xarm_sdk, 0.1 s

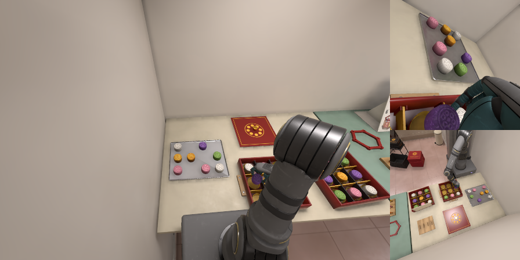R 308 -147 83, 0 0 -100, 78 63 0, 24, tips 13 12 105, 13 61 105, 5 37 56. Base. Head -5 48. Camera 18 152 732, 67 -5 -74, -8 -100 0
arm.set_servo_cartesian([308.4, -147.2, 83.5, 179.8, 0.0, 129.0])
arm.set_gripper_position(258)
arm.move_thumb(12.9, 12.0, 104.5)
arm.move_index(12.8, 61.2, 105.3)
arm.move_middle(5.5, 36.9, 55.9)
base.move(0.0, 0.0, 0.0)
head.move(-4.6, 47.6)

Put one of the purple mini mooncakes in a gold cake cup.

arm.set_servo_cartesian([309.8, -146.7, 59.2, 180.1, -0.3, 129.5])
arm.set_gripper_position(103)
arm.move_thumb(13.1, 18.2, 104.3)
arm.move_index(13.6, 54.9, 104.3)
arm.move_middle(5.5, 36.8, 55.3)
head.move(-4.7, 47.6)
